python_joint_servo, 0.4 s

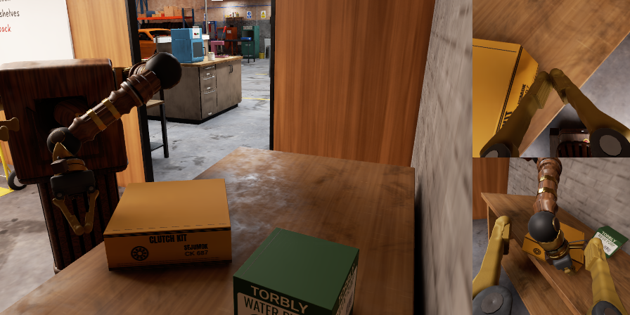R joints 138 38 21 113 54 -57 39, 430 -86 281, -1 100 -7, 100 1 7, 100. L joints 106 11 59 99 53 69 111, 568 41 84, 69 10 -72, 15 -99 0, 0. Torso joints 442. Camera 1324 119 478, -89 32 -34, 35 94 -2
right.servo_j([2.407, 0.670, 0.372, 1.966, 0.947, -0.998, 0.674])
right.gripper.move(0.100)
left.servo_j([1.847, 0.185, 1.024, 1.730, 0.932, 1.204, 1.946])
left.gripper.move(0.000)
torso.move(0.442)

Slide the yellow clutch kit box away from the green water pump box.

right.servo_j([2.406, 0.670, 0.372, 1.965, 0.947, -0.999, 0.674])
left.servo_j([1.815, 0.272, 0.964, 1.795, 0.832, 1.176, 1.994])
